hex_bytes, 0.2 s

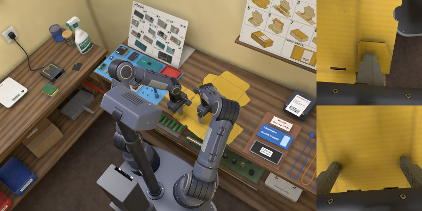R 46 1496 955, 0 100 0, 73 0 68, 100. L -103 1488 983, 7 99 -7, -73 0 -69, 0. Base. Camera 1511, -12 81 57, 99 15 0

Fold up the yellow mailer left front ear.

8008008008008008001748077F98327F580C81BFFF800800800
